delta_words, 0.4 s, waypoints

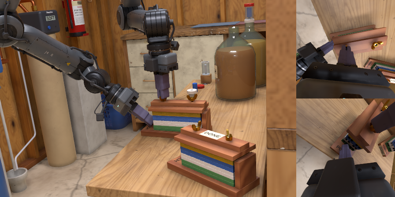R -29 353 1000, 74 66 -15, 32 -53 -78, 0. L 19 264 979, 0 100 1, 70 1 -71, 3. Base. Camera 1111, -3 27 96, 99 10 0

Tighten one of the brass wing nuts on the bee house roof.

R down 5 tipleft 1 open 1 L near 1 cw 1 open 27 B500500500
